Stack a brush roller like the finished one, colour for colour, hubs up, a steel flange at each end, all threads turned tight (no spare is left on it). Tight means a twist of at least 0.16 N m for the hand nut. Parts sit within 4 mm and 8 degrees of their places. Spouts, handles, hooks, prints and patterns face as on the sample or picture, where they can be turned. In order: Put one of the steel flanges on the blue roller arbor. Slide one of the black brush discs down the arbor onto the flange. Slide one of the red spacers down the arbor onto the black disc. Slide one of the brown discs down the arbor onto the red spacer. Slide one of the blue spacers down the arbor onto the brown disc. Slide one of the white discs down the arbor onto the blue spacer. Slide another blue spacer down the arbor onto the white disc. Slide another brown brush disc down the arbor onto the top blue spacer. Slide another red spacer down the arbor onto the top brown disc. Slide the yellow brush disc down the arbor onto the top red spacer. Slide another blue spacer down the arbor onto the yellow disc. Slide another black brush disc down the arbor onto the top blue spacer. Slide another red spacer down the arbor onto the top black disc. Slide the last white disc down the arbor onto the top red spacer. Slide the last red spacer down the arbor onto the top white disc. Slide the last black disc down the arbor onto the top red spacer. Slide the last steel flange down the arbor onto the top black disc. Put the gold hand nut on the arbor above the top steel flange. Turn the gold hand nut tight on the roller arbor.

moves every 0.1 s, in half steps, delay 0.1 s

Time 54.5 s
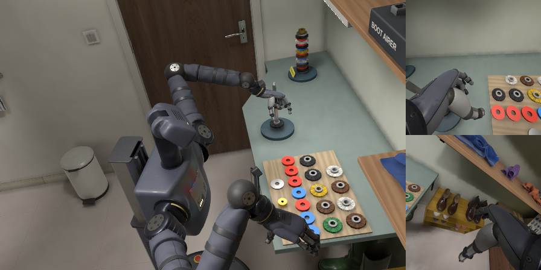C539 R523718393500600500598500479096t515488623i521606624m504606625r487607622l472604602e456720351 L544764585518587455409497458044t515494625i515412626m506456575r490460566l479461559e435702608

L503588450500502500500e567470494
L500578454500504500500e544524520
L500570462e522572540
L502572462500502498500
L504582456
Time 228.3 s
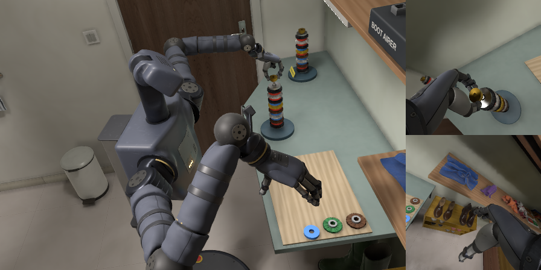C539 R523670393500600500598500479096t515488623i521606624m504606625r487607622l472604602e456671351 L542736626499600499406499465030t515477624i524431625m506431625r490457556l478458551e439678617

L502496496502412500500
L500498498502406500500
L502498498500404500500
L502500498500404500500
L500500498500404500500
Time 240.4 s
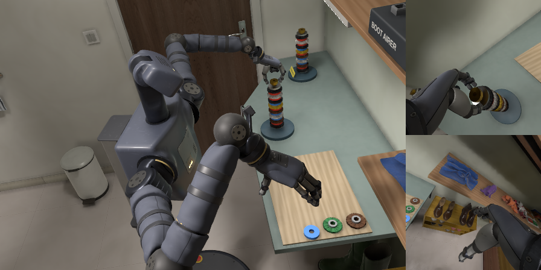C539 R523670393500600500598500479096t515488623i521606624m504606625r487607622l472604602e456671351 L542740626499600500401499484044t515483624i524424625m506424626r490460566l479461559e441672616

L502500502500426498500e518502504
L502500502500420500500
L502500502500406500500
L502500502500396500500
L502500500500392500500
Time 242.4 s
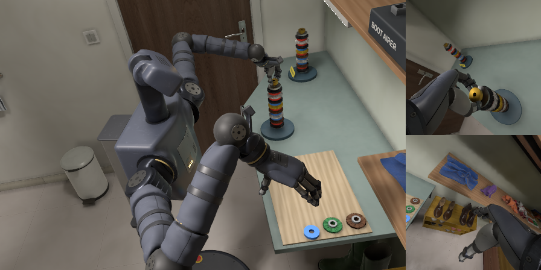C539 R523670393500600500598500479096t515488623i521606624m504606625r487607622l472604602e456671351 L542741626499600500440500420029t515476624i524431625m506432625r490460561l479460555e448672617

L500500498500576500500
L500498498500568498500r500499498l500499498
L500498498500564498500
L500500500500566500500
L500500498500570500500r499499499l500499499
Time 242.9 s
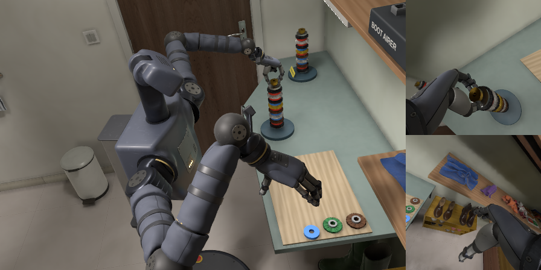C539 R523670393500600500598500479096t515488623i521606624m504606625r487607622l472604602e456671351 L542741626500600500401500485029t515476624i524431625m506432625r490459558l479459552e442671616

L500498498500574500500
L500500498500584500500
L500500498500594500500m500515494r500498499
L500500498500600500500
L500500498500602500500
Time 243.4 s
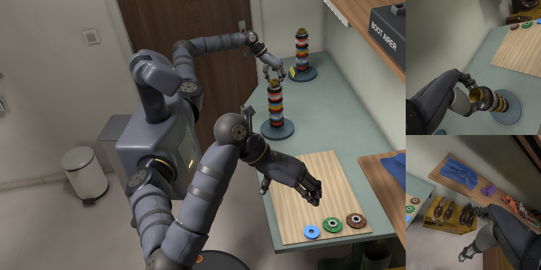C539 R523670393500600500598500479096t515488623i521606624m504606625r487607622l472604602e456671351 L542741626500600500416500555029t515476624i524431625m506432625r490458556l478458551e449684619

L498500498500602500500
L498500498502600500500
L498500498502600500500
L498498498500596502500
L498498500500564502500
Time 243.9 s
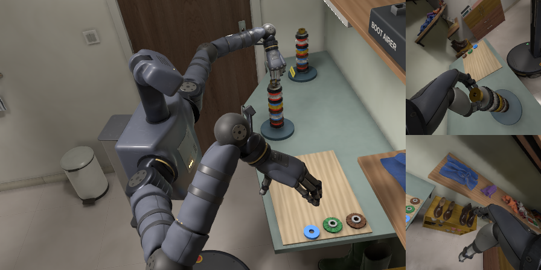C539 R523670393500600500598500479096t515488623i521606624m504606625r487607622l472604602e456671351 L542741626501600500494500600029t515476624i524431625m507432625r490457556l478458551e475690617

hold
L498498500502504500500
hold
Lt501477493i498511497m499512496
L498498500502498502500t500491498i499504499m500505499
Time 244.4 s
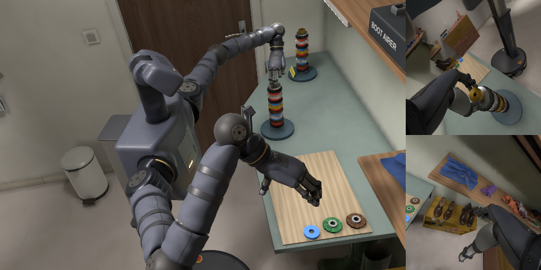C539 R523670393500600500598500479096t515488623i521606624m504606625r487607622l472604602e456671351 L543741626500600499522501598029t516476624i524431625m507432625r490457556l478458551e483692614

L498498500502494500500t500501500i500499500m500499500
L498500500500494500500t500502500i500498500m500498500
L498500500500494500500t500503500i500497500m500497500
L500500500500492500500t500503500i500496500m500496500
L500500500500488500500t500505500i500495500m500493500r500500503l501502502
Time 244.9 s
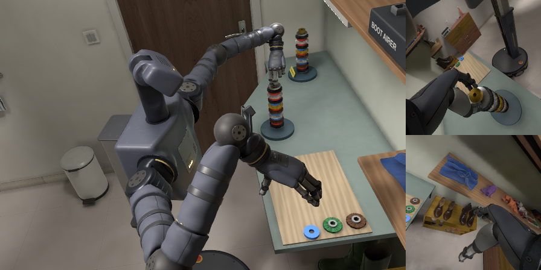C539 R523670393500600500598500479096t515488623i521606624m504606625r487607622l472604602e456671351 L542741626500600500518500598035t515480624i524429625m507430626r490457556l478458551e482692615

L500500500500456500500t500504500i500496500r500501504l500502506
L500500500500418500500t500502500r500502507l500501504
L496498502500396500500l500501503e391476524
L496496502500392498500r500500503l500500502
L498498500500392498500r500500502
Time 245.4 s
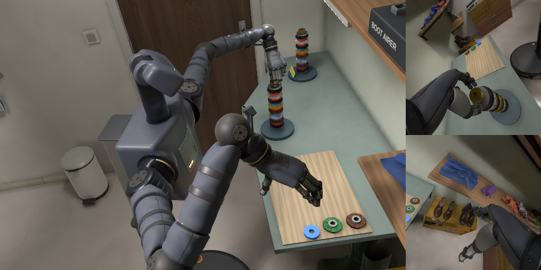C539 R523670393500600500598500479096t515488623i521606624m504606625r487607622l472604602e456671351 L543741626499600501466499594045t515484624i524424625m507423626r490459563l478460556e467688619

L498500498500392498500m499501499r500500502l501500502e396472498
L500500498498398498500l501500502
L500500498498408498500
L500500500500418498500r500501501l500500501
L500498500500428498500
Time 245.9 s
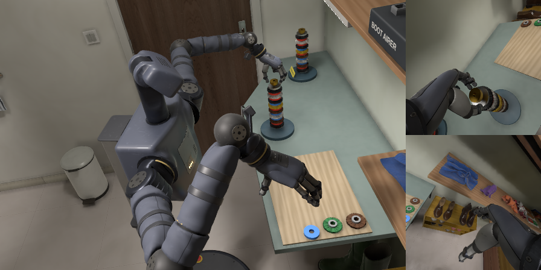C539 R523670393500600500598500479096t515488623i521606624m504606625r487607622l472604602e456671351 L542741626499600500404499528045t515484624i524424625m506424625r490459565l479461559e444680618

L500498498500434500500e495450489
L500500496500436500500
L502500498500436500500e509472495
L500500500500436500500
L502500502500434498500
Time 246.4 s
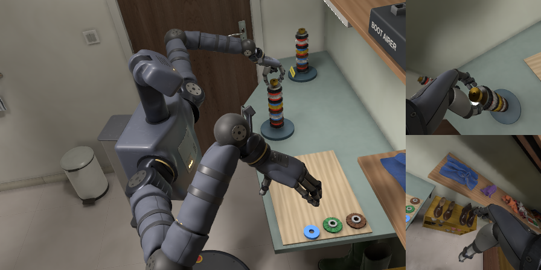C539 R523670393500600500598500479096t515488623i521606624m504606625r487607622l472604602e456671351 L542741626499600500404499472045t515484624i524424625m506424625r490460566l478461559e443667616

L502500502500422498500
L502500500500408500500
L502500500500398500500
L502500500500394500500t500499500i499501500
L500500500500418500500t500495500i499505500m500504500
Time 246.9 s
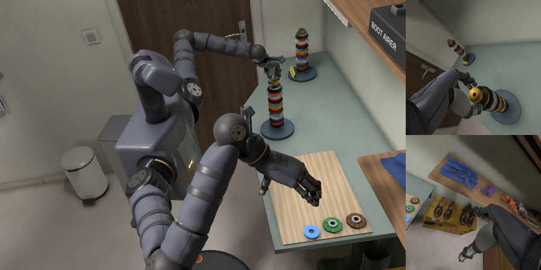C539 R523670393500600500598500479096t515488623i521606624m504606625r487607622l472604602e456671351 L542740626500600500447500415045t515484624i524424625m506424625r490460566l478461559e454672617

L498502500500458502500i500505500
L498500500500484502500t500495500i500504500m500504500
Lt500496500i500504500m500504500
L498500500500500500500t500496500i500504500m500504500
Lt500499500i500502500m500504500
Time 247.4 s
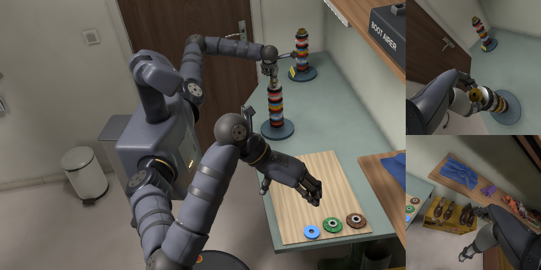C539 R523670393500600500598500479096t515488623i521606624m504606625r487607622l472604602e456671351 L542740626500600500493500400035t515479624i524429625m506428625r490460566l478461559e463678618

Lt500494499i500502500m500502500
Lt501483496i499507498m500506498r500500497l501500498
L500500500500526500500t502473492i498512497m500511496e478490500
L500500500500566500500t502472491i498513496m500512495r500500497l501500497
L498500500500592500500t502472491i499514496m500513495r500500497
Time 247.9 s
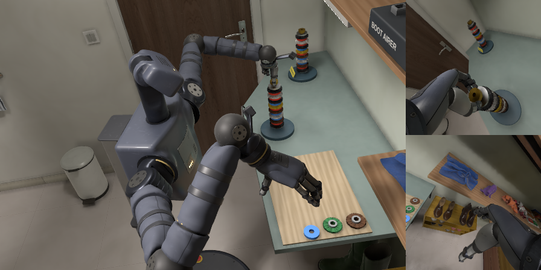C539 R523670393500600500598500479096t515488623i521606624m504606625r487607622l472604602e456671351 L543741626500600500479500402030t515476624i523431625m506430625r490460564l479461557e461677618

L498500500500598500500r500500497l501500498
L498500500500594500500r500500497l500500498
L500500500498584500500r500500497l500500498
L500500500498576500500
L500500500500570498500r500499497l500499498
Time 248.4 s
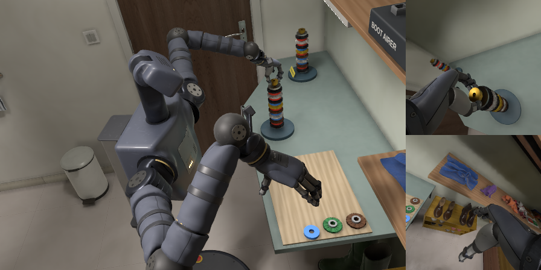C539 R523670393500600500598500479096t515488623i521606624m504606625r487607622l472604602e456671351 L542741626499600500414499450029t516475624i524432625m506430625r490460559l479461554e445667616

L500500500500564498500
L500500502500562500500e487544511
L500500502500566500500r499499499l500499499
L500500500500572500500
L500500500500576500500
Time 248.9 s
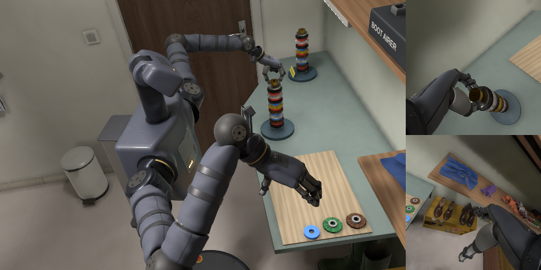C539 R523670393500600500598500479096t515488623i521606624m504606625r487607622l472604602e456671351 L542741626500600500400500508029t516476624i524432625m506431625r490459557l478459552e442674617

L500500500500586500500r500498499l500499499
L500500500500596500500
L502500500500600500500
L502500500502600500500
L502500500502600500500
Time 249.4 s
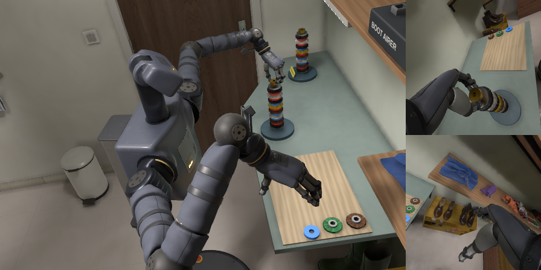C539 R523670393500600500598500479096t515488623i521606624m504606625r487607622l472604602e456671351 L542741626500600500439500579029t516476624i524432625m506431625r490457556l478458551e455686619

L500500498500600500500
L500500498500600500500
L500500498502594500500
L500500498502560502500
hold
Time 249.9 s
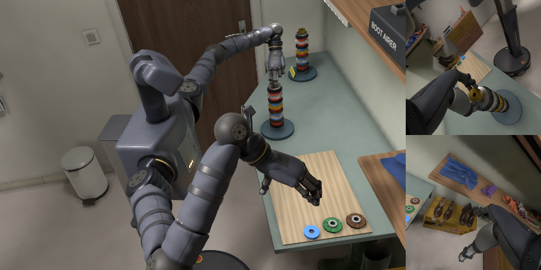C539 R523670393500600500598500479096t515488623i521606624m504606625r487607622l472604602e456671351 L542741626501600499521500598029t516476624i524432625m506431625r490457556l478458551e481692615

hold
hold
L500500498502498500500t501478494i498510498m500510497
L500500498502494500500t500493498i499504499m500503499
L500500498500492500500t500501500i500499500m500499500
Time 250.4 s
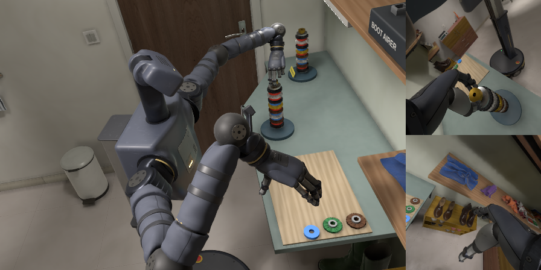C539 R523670393500600500598500479096t515488623i521606624m504606625r487607622l472604602e456671351 L542741626500600500524500597030t516476624i524431625m506431625r490457556l478458551e483692614

L500500498500492500500t500502500i500498500m500498500
L500500500500494500500t500502500i500496500m500497500
L500500500500488500500t500503500i500496500m500496500
L500500500500452500500t500505500i500495500m500495500r500502504l501502502
L498500502502414500500t499504500i500496500r500501503l501503504
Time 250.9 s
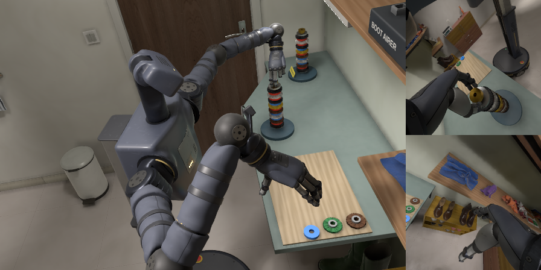C539 R523670393500600500598500479096t515488623i521606624m504606625r487607622l472604602e456671351 L543741625500600500513500599039t516481624i524427625m506427625r490457556l478458551e482692615

L496498502500396500500r500502507l500501504
L496498502498394500500t499500500r500500504l500501503e388476515
L498498500500392498500i499499500r500500504
L500500498500394498500r500500502l500500502
L500500498500402498500r500500502l500500502
